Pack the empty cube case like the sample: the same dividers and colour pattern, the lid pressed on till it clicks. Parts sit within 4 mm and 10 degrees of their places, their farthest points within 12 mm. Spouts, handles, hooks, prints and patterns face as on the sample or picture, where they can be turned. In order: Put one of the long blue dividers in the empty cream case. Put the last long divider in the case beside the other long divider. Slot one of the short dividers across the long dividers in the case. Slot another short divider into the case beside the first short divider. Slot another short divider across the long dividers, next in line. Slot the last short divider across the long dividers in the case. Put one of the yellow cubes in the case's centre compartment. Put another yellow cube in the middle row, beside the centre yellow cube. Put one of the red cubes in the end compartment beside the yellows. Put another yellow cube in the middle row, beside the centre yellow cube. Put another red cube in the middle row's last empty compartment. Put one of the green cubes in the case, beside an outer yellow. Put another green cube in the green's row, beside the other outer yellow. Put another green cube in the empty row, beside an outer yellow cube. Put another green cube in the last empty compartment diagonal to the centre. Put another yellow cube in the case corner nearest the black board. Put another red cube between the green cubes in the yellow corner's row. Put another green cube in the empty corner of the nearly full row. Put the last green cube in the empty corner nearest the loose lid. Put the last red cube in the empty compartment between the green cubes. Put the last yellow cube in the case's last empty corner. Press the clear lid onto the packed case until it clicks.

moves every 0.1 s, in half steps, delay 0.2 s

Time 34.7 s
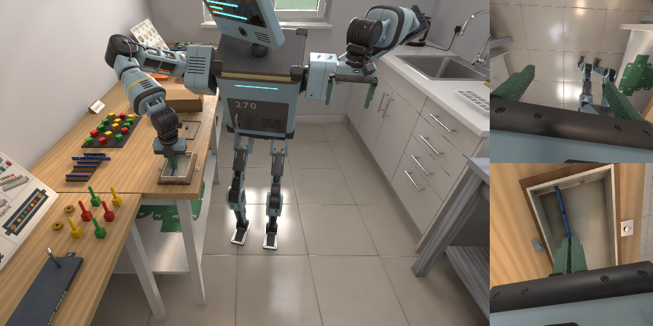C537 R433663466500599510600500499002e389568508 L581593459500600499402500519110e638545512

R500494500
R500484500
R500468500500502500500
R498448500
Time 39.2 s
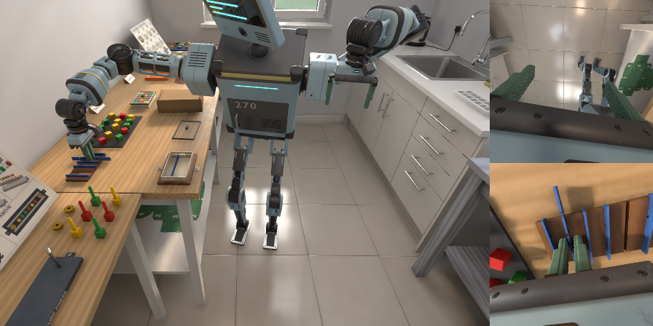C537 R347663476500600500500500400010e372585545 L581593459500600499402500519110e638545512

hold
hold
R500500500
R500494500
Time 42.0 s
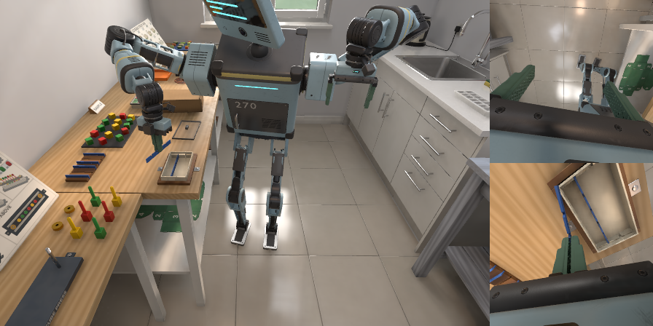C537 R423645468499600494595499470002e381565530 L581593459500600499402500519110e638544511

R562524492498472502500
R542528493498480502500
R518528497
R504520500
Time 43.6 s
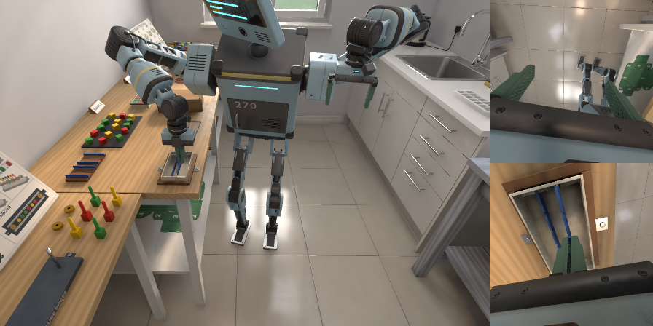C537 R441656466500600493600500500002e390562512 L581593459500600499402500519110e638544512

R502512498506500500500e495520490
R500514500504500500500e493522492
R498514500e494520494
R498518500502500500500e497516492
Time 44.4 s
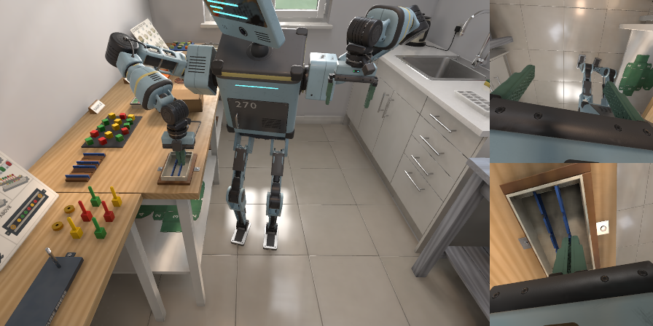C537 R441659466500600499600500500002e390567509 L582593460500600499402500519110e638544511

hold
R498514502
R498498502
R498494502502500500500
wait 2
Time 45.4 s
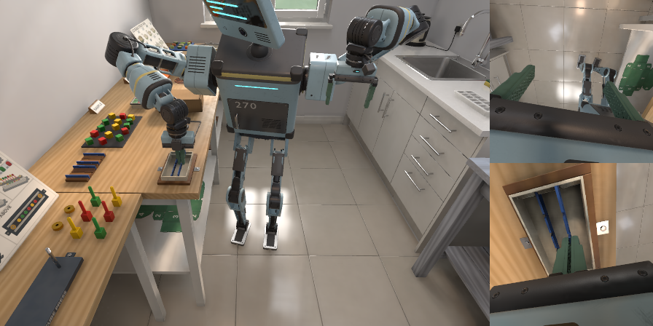C537 R441658466500600500600500500002e389567510 L581593459500600499402500519110e638545512

R500518500
R500520500
R500516500498500500506
R500516500
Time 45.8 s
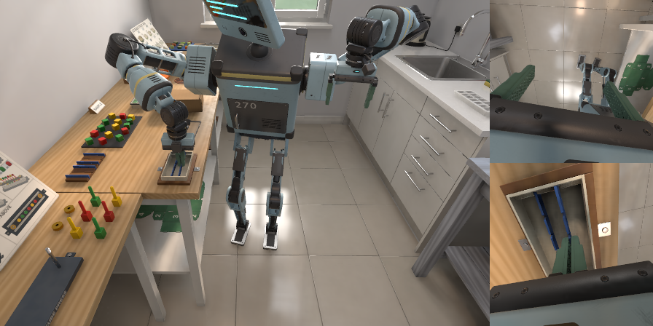C537 R440660466500600501600500500003e390567508 L582593459500600499402500519110e638545512

hold
hold
hold
hold
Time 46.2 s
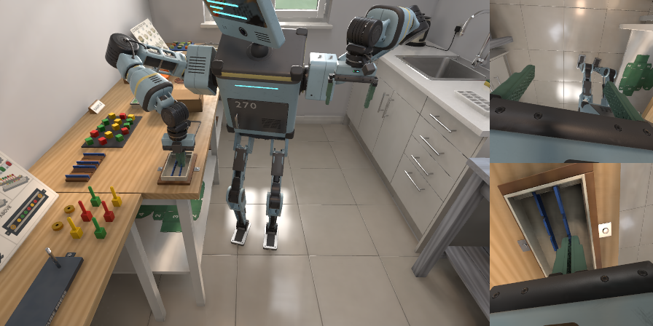C537 R440661466499600500600501500002e390567508 L582593460500600499402500519110e638545512

R500506500
R500498500500502498500
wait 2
R500498500
hold
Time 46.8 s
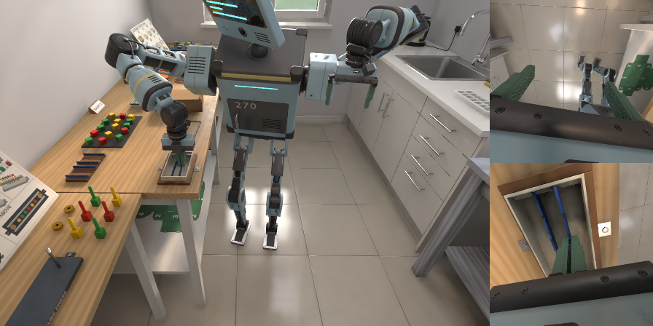C537 R440660466500600500600500499002e390567509 L581593459500600499402500519110e638545512

hold
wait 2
R502502498
R502508498
R500512500
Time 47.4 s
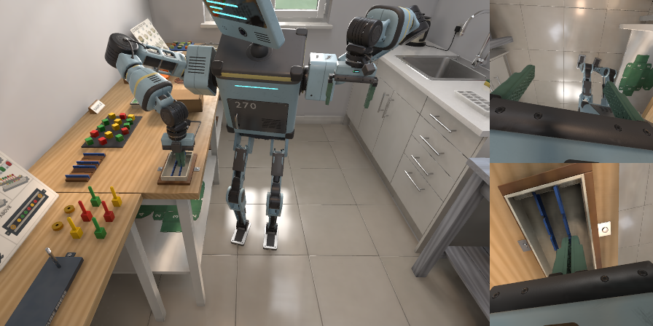C537 R440660466500600500600500499002e390567509 L581593459500600499402500519110e638545512

R500512500
R500512500
R500510500
hold
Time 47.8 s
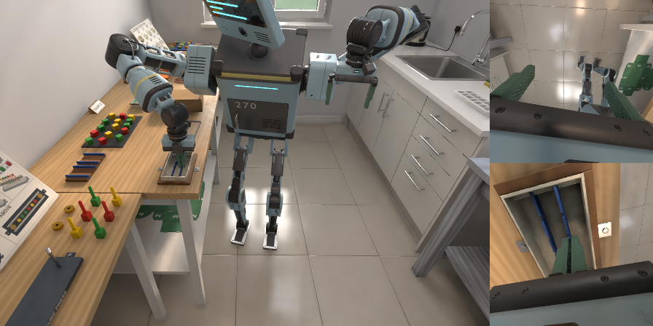C537 R441662466500600499600500499003e390568508 L581593459500600499402500519110e638545512

hold
hold
R500502500502500500514
hold
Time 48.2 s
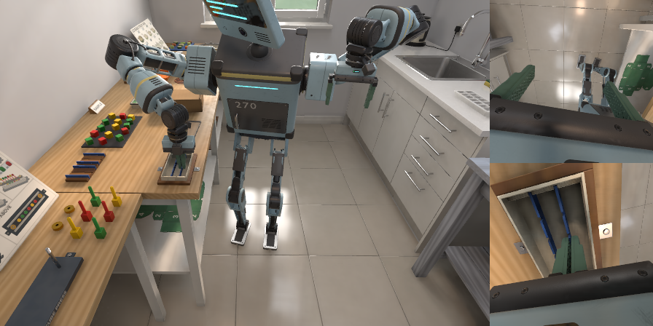C537 R441663466500600499600500499002e390568508 L581593459500600499402500519110e638545512

hold
hold
R500494500
R500486500
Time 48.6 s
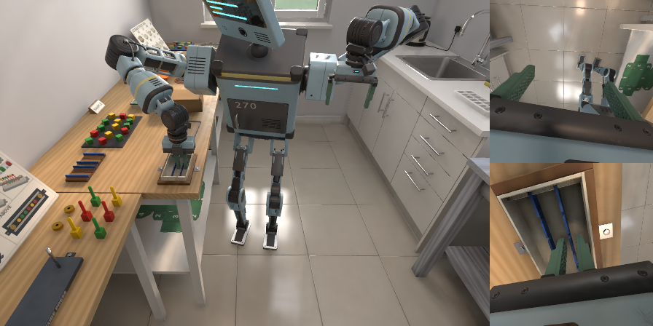C537 R441663466500600500600500499016e390568507 L581593459500600499402500519110e638545512

R498468500
R496448502e492484525
R480438501500490500500e485488537
R454440499502478500500e474496552
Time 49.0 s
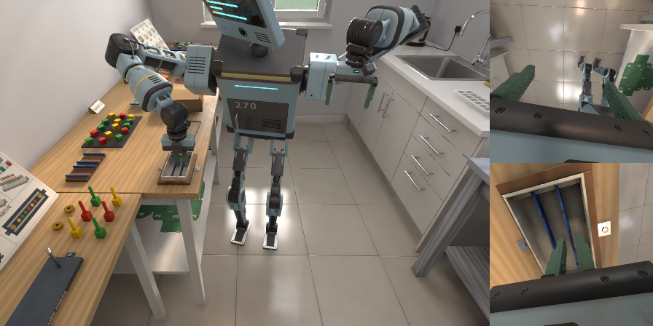C537 R440659466500600500600500499016e390567509 L581593459500600499402500519110e638545512

R436452499502470500500e468508556
R428470499502466500500e468518552
R426486499502464500500
R424494497500464500500
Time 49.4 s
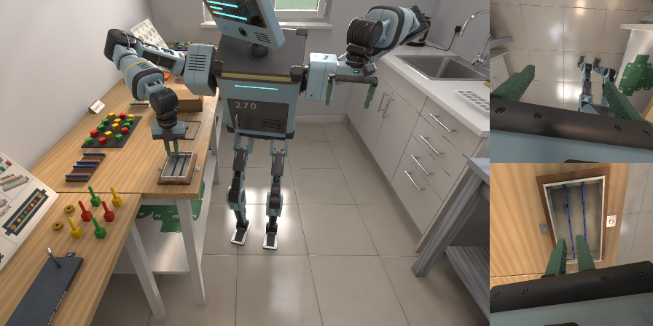C537 R432647465500600500599500514016e384566520 L582593459500600499402500519110e638545512

R426496497500464500500
R426500499500462502500
R426500499500462502500
R426500499502464500500
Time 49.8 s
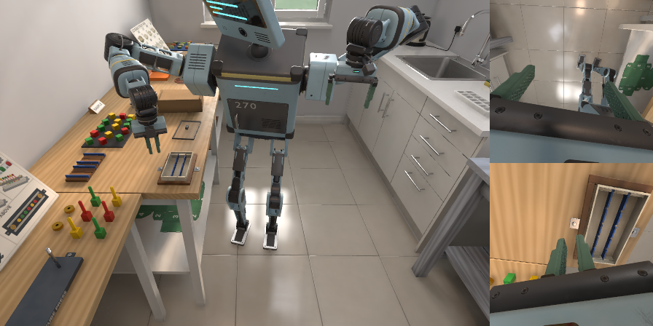C537 R416645465501600500592499540016e378571529 L581593459500600499402500519110e638545512

R426500499502464500500
R426500497500464500500
R426500497500464500500e489524519
R426500499500464500500
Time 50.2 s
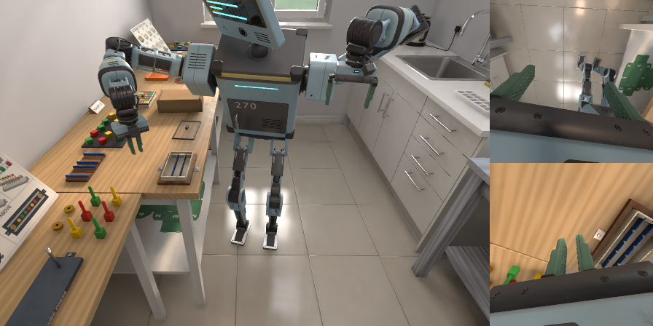C537 R399645464500600500577500564016e375576536 L581593459500600499402500519110e638545512

R426500499500462500500
R428500499500462502500
R428500499502464502500
R428500497502464500500
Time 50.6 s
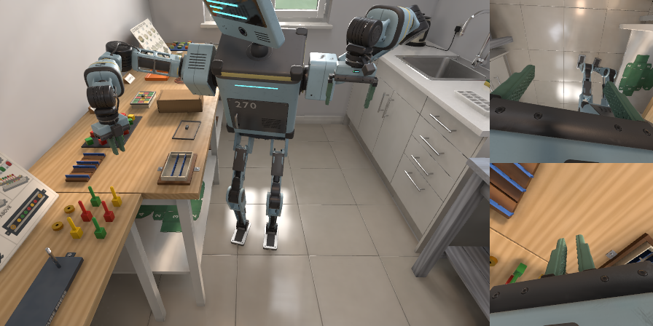C537 R383645464501600500557500582016e373580539 L581593459500600499402500519110e638544512

R428502497500464500500
R428504497500464500500
R426508499500464500500
R428514497500464500500
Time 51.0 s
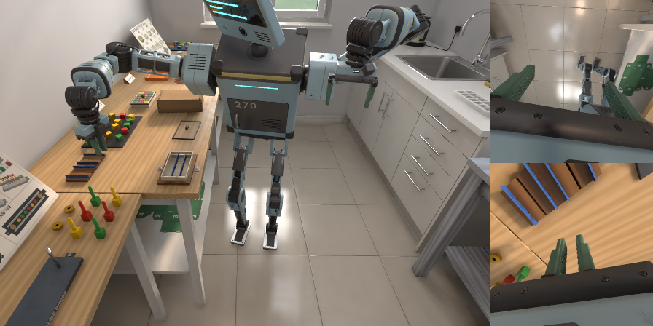C537 R367645463500600500533500594016e373581539 L581593459500600499402500519110e638544512

R438526496500468500500
R452538497500474502500
R468540500500484502500
R486532499
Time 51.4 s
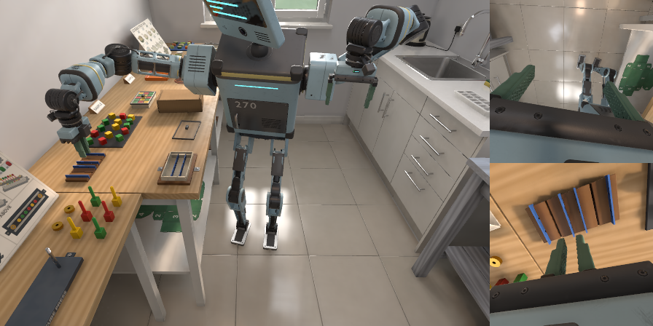C537 R352649463501600500507500600016e374582535 L581593459500600499402500519110e638544512

R498520500500498500500
hold
hold
R500500500
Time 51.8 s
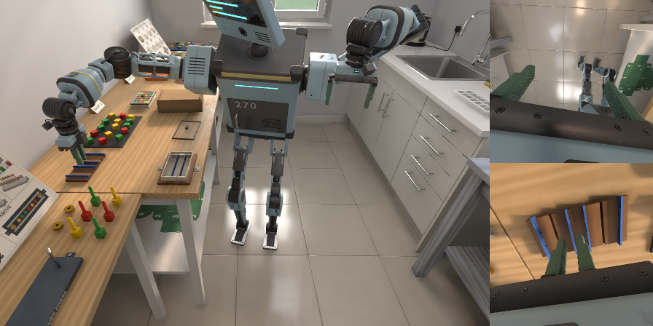C537 R347656463500600500500500600016e374584532 L581593459500600499402500519110e638544512

hold
R500506500
R498518500
R496526500e498518500
R496530502e498516500
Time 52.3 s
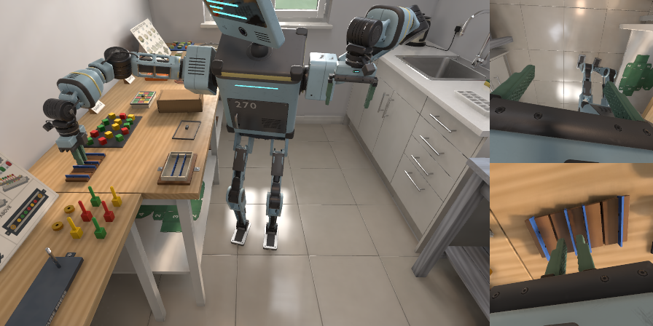C537 R347657463500600500500500600016e374584532 L581593459500600499402500519110e638544512

R496526502498500500497
R498514498
R500510500500500500497
R500502500500500500497
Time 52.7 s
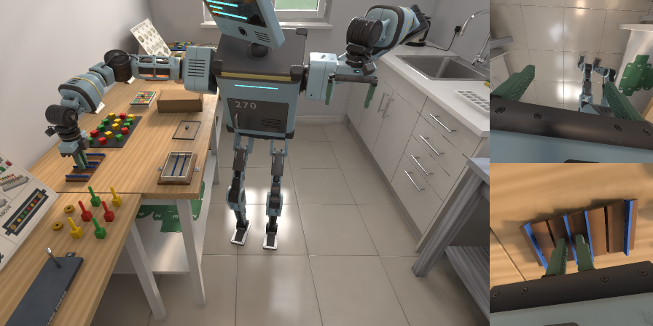C537 R347662463500600500500500600013e374587532 L581593459500600499402500519110e638544512

R500500500500500500497
R500500500500500500497
hold
R500500500500500500497
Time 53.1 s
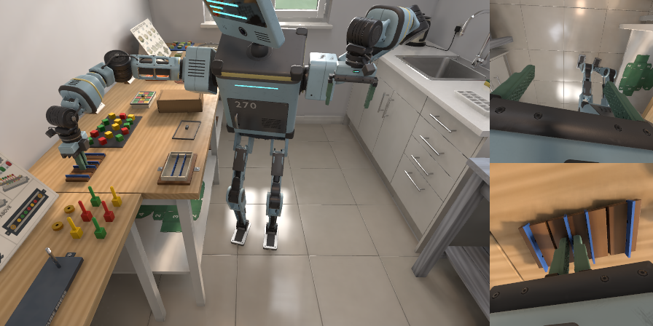C537 R347663463500600500500500600005e374587532 L581593459500600499402500519110e638544511

hold
hold
R500490500
R502476500
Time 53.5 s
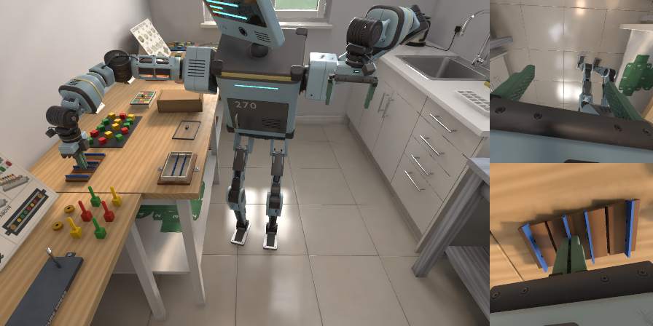C537 R347663463500600500500500600002e374587532 L581593459500600499402500519110e638544512

R508454501500500500506
R518436505
R547434509502500498500
R575444513
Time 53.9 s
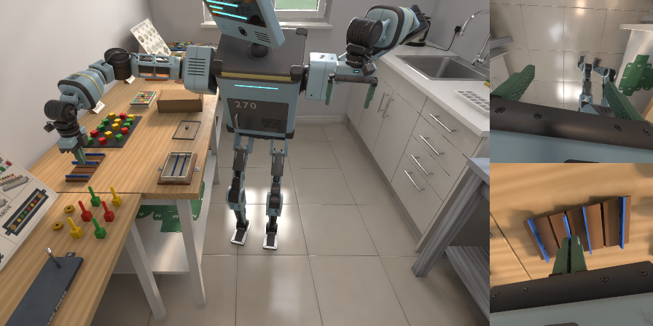C537 R348656463500600499500501600002e373586533 L581593459500600499402500519110e638544512

R595464513500502496500
R607482516e494508532
R611496516502500496500e496510524
R611500516502500494500e497508514
